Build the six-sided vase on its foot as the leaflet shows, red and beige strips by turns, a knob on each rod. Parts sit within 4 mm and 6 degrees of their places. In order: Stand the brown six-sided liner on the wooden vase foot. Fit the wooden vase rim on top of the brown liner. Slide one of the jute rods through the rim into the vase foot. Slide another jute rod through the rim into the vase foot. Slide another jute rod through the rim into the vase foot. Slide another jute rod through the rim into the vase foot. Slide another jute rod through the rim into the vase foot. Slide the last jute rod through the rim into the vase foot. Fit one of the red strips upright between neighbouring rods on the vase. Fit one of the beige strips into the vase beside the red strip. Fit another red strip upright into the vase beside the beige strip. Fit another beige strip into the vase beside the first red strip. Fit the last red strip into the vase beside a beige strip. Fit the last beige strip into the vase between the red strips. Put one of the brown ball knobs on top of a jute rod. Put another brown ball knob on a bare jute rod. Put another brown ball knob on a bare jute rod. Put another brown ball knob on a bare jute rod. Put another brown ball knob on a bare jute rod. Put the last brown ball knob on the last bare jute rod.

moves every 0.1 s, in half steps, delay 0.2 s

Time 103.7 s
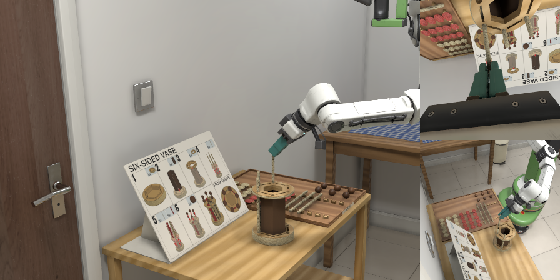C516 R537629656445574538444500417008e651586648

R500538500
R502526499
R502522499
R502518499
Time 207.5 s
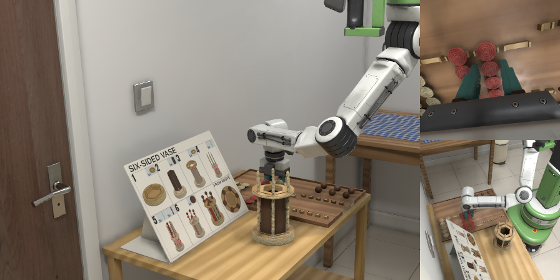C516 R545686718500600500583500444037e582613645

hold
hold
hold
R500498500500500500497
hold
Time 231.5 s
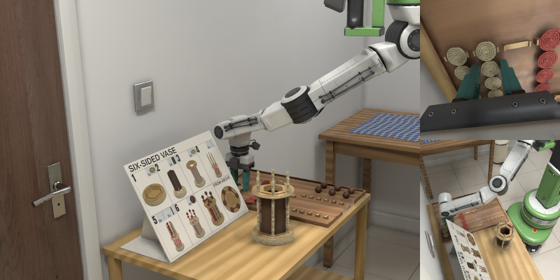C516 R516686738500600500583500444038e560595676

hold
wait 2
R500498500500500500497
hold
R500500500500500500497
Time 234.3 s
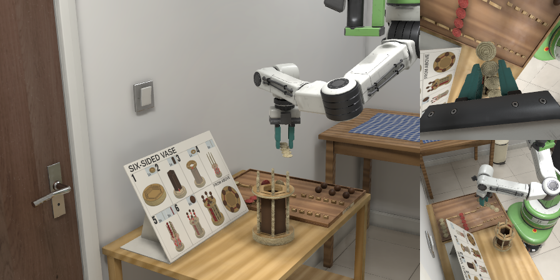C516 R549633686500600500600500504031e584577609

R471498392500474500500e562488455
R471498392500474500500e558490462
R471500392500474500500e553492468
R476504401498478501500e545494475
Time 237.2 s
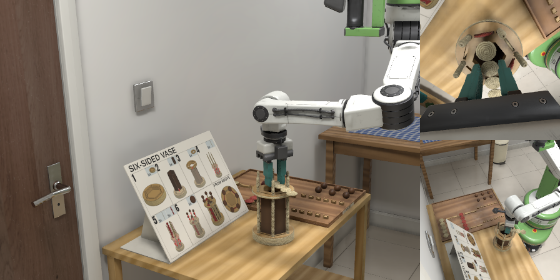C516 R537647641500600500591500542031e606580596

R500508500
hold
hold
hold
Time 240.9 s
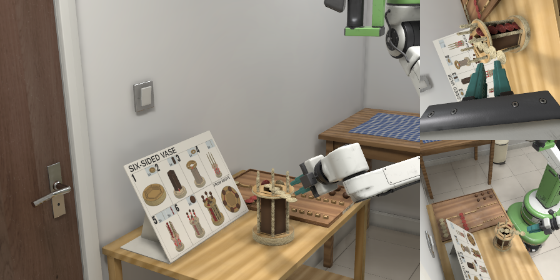C516 R549640614459552575532585458017e648606604

R503508495502510508500
R501504498501506504500
hold
R500500500
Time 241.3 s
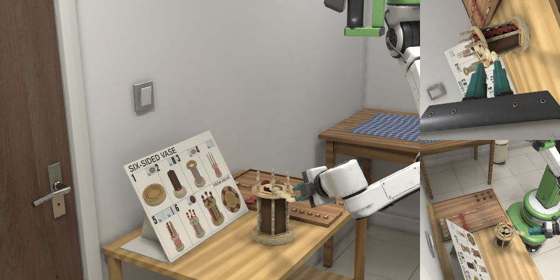C516 R550643612463547580520588457017e644606604

hold
hold
R500502500505500503500
R501506502512500507500
R499512502522500510500
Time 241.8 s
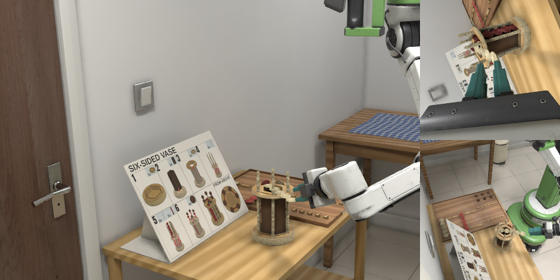C516 R550643612464547581519588457017e644606604

R499516502528500511500e478520517
R499518502531500514500e470522519
R499518502532500516500e463522523
R498516507531500514500e459520524
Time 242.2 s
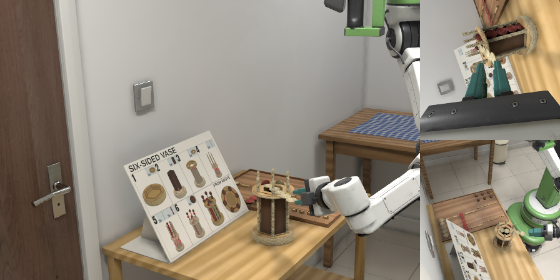C516 R550646613461530587512596473017e639611608

R496512509526500511500e462516521
R494510514519500507500e472512518
R491506519512500505500
R490502524509500504500
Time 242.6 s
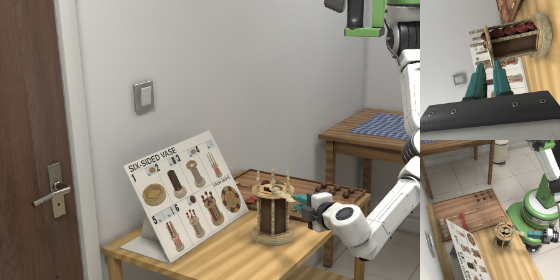C516 R550649614459509591503600492017e632614611

R492500521507500502500
R495500512
hold
hold
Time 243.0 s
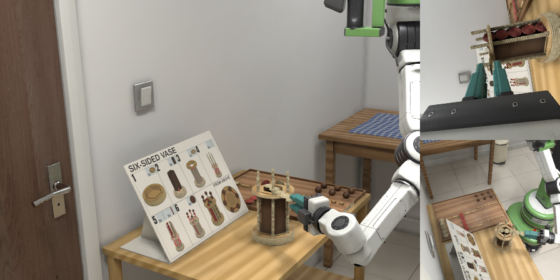C516 R548649618459500591500600500017e629616615

R500500500501500502494
hold
hold
hold
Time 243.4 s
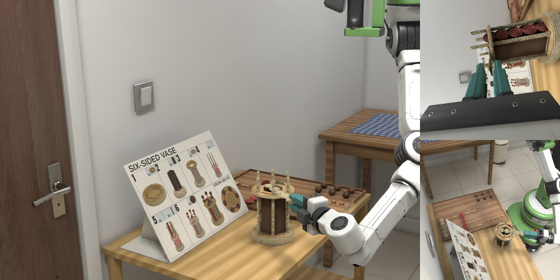C516 R547650618459500591500600500017e629617615

hold
R500500500499500498497
hold
R500498500500500500497
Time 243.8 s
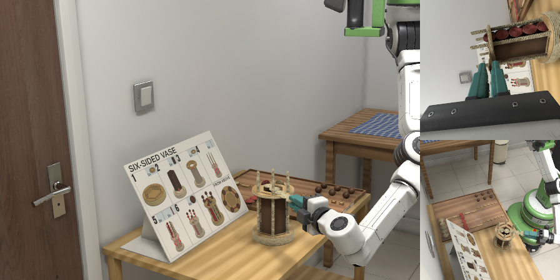C516 R547650618459500591500600500006e629617615

hold
hold
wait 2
R500500500500500500504e496508509
Re492510515
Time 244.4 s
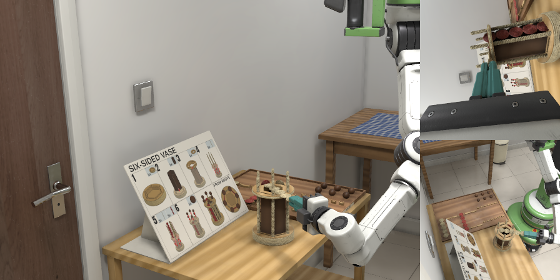C516 R547649618459500591500600500002e629617615

R501496502498500499500
R502486499493500496500
R501474498486500494500
R501460498476500490500
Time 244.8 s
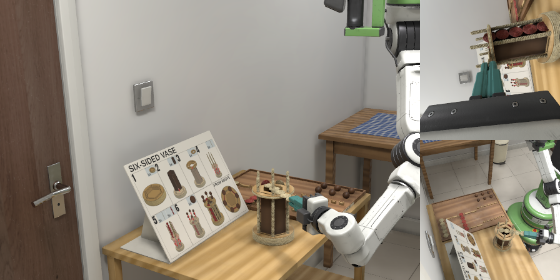C516 R547649619459501591500600499002e629618617

R501450498471500487500
R502444499469500486500
R499442504467500487500
R498444507466500485500
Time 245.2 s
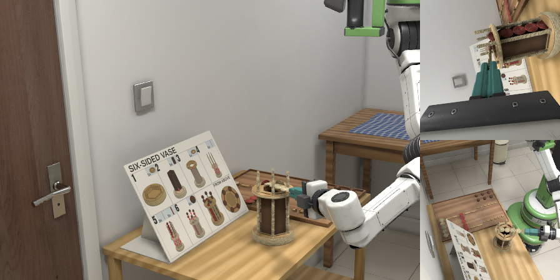C516 R548642618459518590508598484003e637616614

R496446509468498484500e522460462
R495448512468496484500
R498452515470494482500
R499456519474488481500
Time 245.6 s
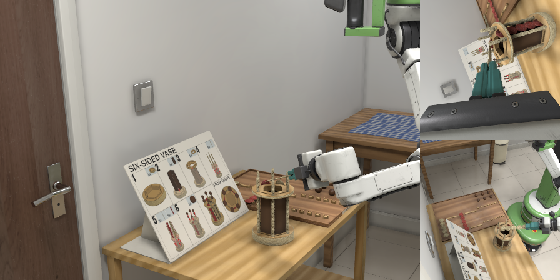C516 R547629620463547580520588458003e644607605

R499464519477482479500
R499472519481478478500
R500476521483476478500
R498478521486474479500
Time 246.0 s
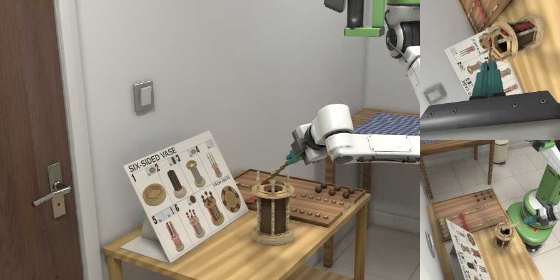C516 R546620624464567565538574445003e647599599

R496478522486474479500e492456473
R493480521486474479500e483450471
R492480521486474479500
R488482524486474479500
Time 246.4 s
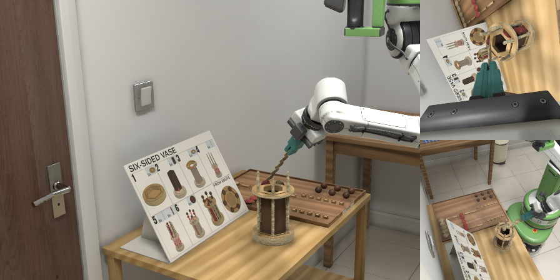C516 R546616628464578552557562446003e646593595

R486482523485474477500
R486484523485474477500
R483486521485474477500
R481488522484474480500
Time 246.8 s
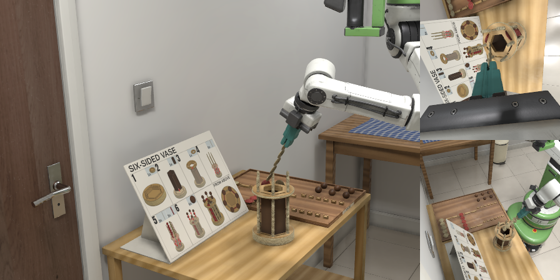C516 R543612633470589534577543454003e635580589

R479488523484474480500
R477490521484474480500e420446502
R473494520485474477500e415444508
R469502522485474477500e413442515
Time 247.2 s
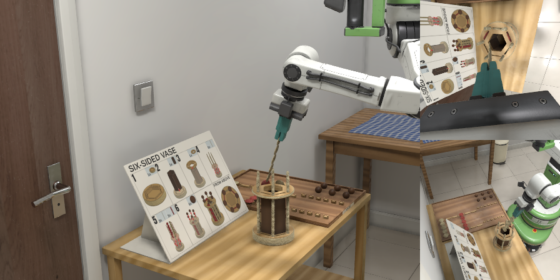C516 R540610637479596520589528464003e624572588

R467506522486476479500e415454522
R464508521487478483500e421472529
R469508515490482486500e439484526
R478508510493488491500
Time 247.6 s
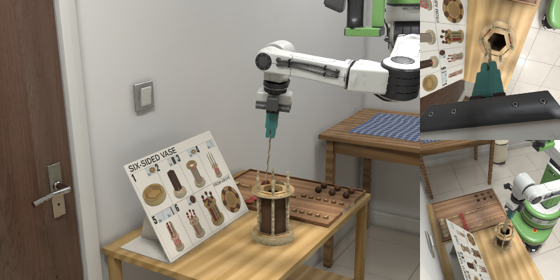C516 R533610642492599507598509480003e605560591

R489504505496494495500
R495502504498498499500
R496500501
R498500501500500500500
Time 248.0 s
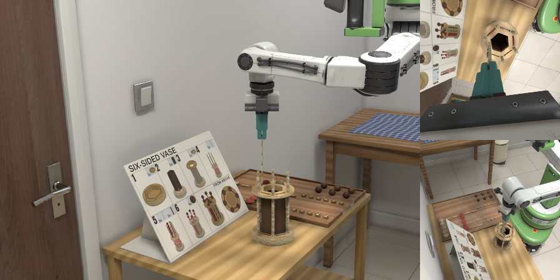C516 R528611644500600500599500490003e595558596

hold
hold
hold
R496500501
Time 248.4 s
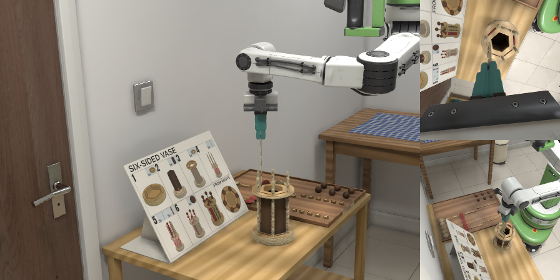C516 R528612644500600500599500490003e595558596

R492502502
R488502503501500502500
R492504502
R496508501
R500510500
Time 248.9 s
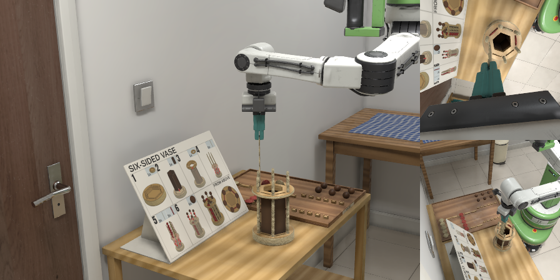C516 R526612645499600500599501490003e593558597

R500512500
R500512500
R500508500
hold
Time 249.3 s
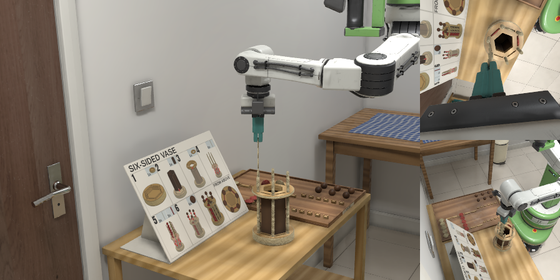C516 R526614645499600500599501490003e593560597

R502500499
hold
hold
R500514500
R500532500
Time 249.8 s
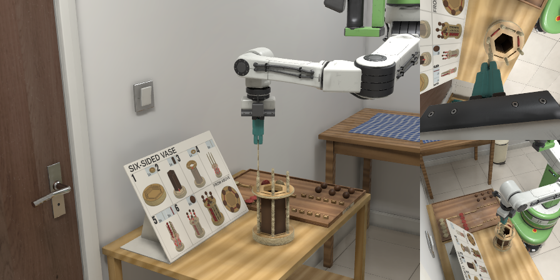C516 R526615645499600500599501490003e594560597

R500550500e501522504
R500564500e502530506
R500574500e502536508
R498576501500500500500
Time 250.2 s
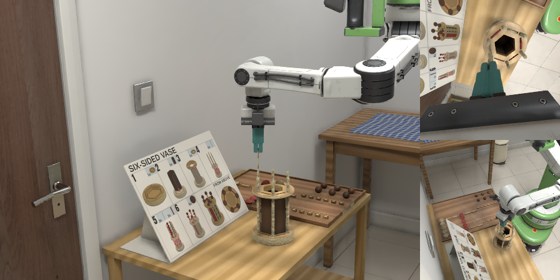C516 R526625645499600500599501490003e594565598

R498570501
R500562500
R500544500
R502526499
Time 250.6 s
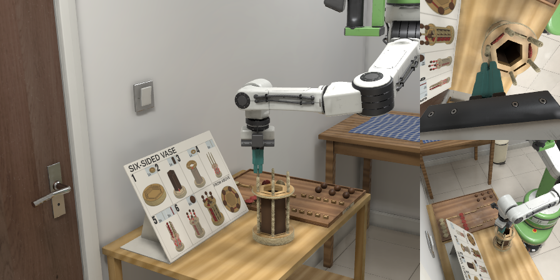C516 R525639645500600500599500490003e594572599

R502512499
R500504500
hold
R500500500499500498500
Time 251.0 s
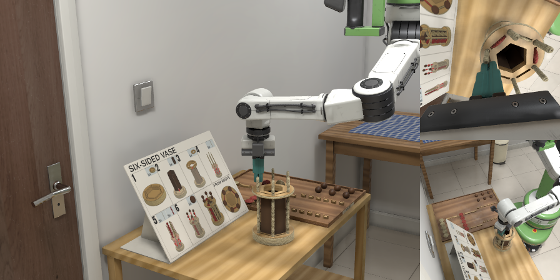C516 R525644645499600500599501490003e595576600

hold
hold
hold
R500502500
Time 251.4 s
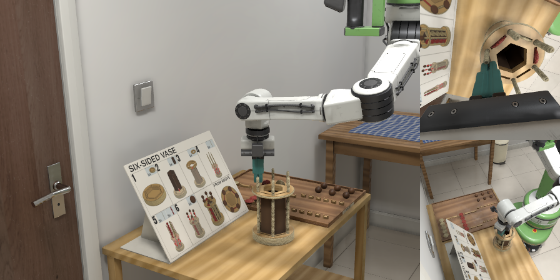C516 R525645645500600500599500490003e595576600

R498506501
R498508501
R501510502
R501512502
R500512500e498500501
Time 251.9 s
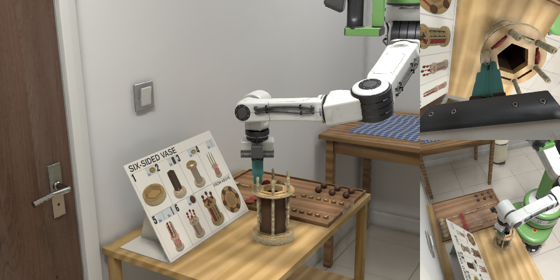C516 R525646645500600500599500490003e594576601

R500510500
R502510499
R500510500
hold
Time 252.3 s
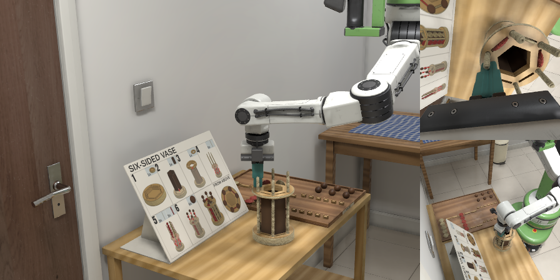C516 R525649645500600500599500490003e594577601

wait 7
R500500500500500500513
hold
hold
hold
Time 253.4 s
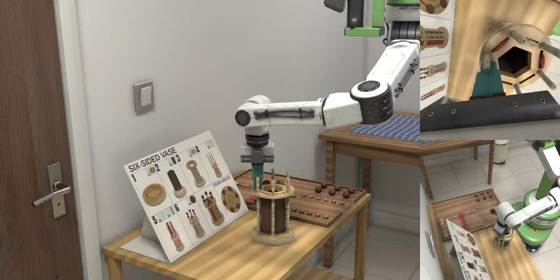C516 R525649645500600500599500490006e594578601

hold
hold
R502488499
R502472499
R500448500
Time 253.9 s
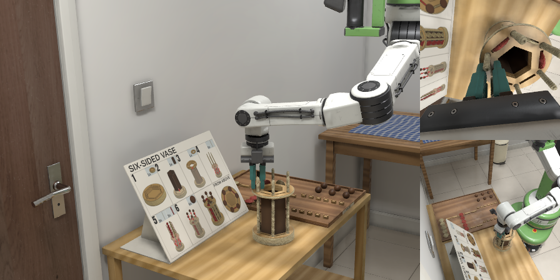C516 R525650645500600500599500490016e594578601

R501424502
R506424521500502500522e490460493
R518446555500508500500e480472504
R524470585500514500500e470490517
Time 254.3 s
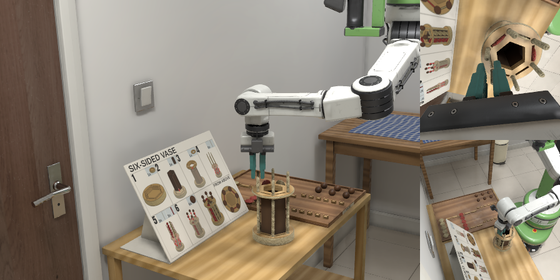C516 R525637645500600500599500490016e594571599

R529488600500516500500e464500525
R532500603500516500500e458508533
R534506603500516500500e457512537
R533516601500516500500e456518542
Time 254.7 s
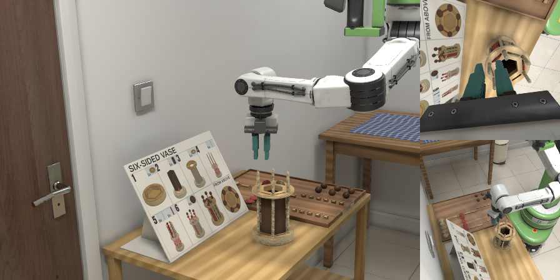C516 R531631663500600500598500480031e586570604

R535526598502516499500e459524545
R531542593502516499500e461532551
R521556586500516500500e462538557
R509568583500516500500e462540563
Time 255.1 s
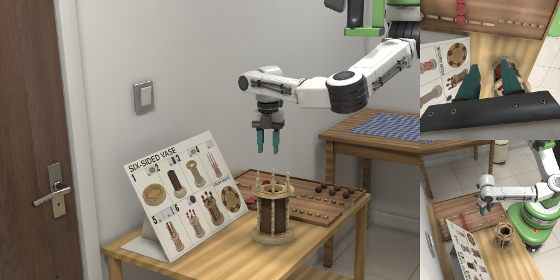C516 R538636685500600500595500468038e577575614

R500570581500516500500e463538567
R494570581500516500500e465536573
R490570582502516499500e468536576
R488570581502516499500
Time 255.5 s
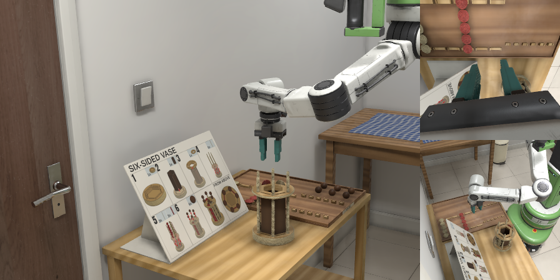C516 R539650702500600499590500457038e569583628

R487574577501516502500
R488574566501514502500
R492572550501510502500
R492560531e500524542
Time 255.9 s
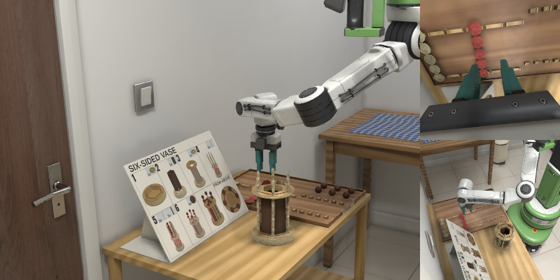C516 R537666719500600500585500447038e564591645

R496544516500502500500e503514524
R497526505e503510512
Re502506501
hold
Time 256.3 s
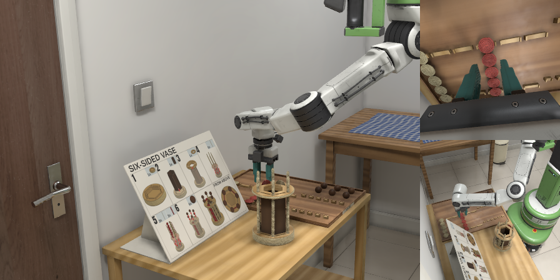C516 R536677725500600499583499444038e564595651

hold
hold
R500500500
R500502500
R500510500
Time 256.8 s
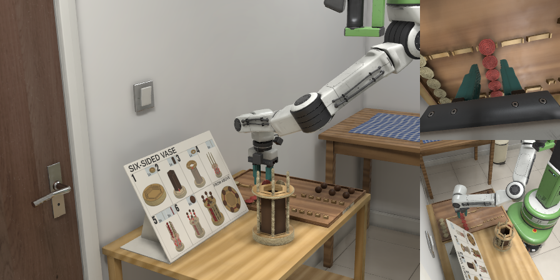C516 R535678725500600500583500444038e565596652

R499520498
R499528498
R500528500
R500522500
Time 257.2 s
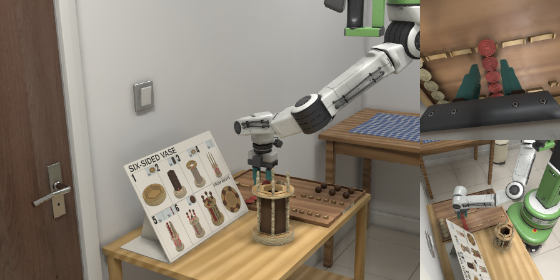C516 R535682725500600500583500444038e565598653

R502516499
hold
R500502500
hold
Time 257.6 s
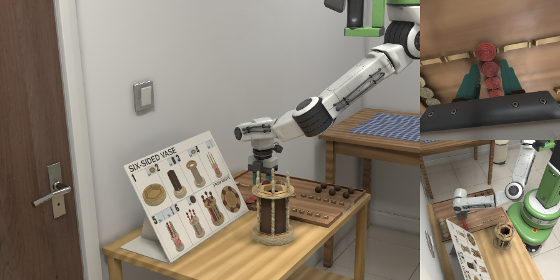C516 R535686725500600500583499444038e566599654

R500500500500500500497
hold
hold
R500498500500500500497
hold
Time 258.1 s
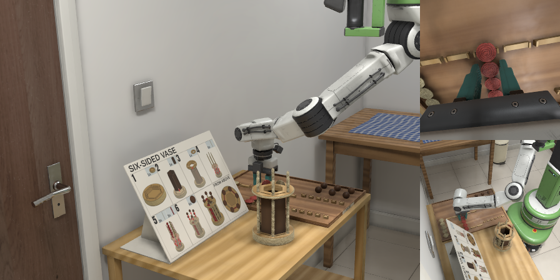C516 R535686725500600500583499444035e566599654

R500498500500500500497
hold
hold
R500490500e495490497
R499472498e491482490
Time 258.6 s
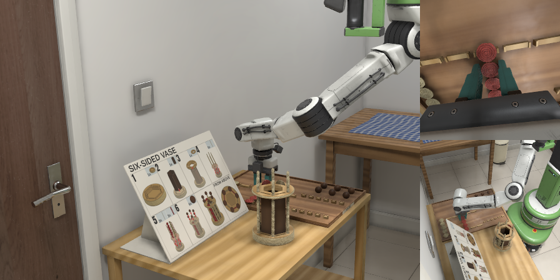C516 R535686725500600500583499444031e566599654

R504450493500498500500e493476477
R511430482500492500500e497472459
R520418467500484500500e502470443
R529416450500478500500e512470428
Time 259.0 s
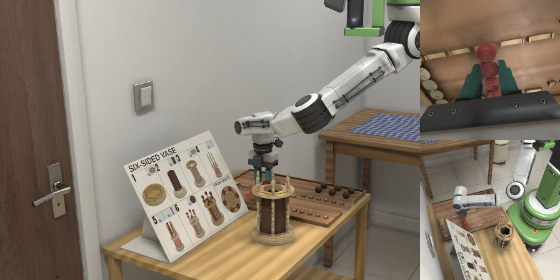C516 R536676723500600500584500446032e565595649

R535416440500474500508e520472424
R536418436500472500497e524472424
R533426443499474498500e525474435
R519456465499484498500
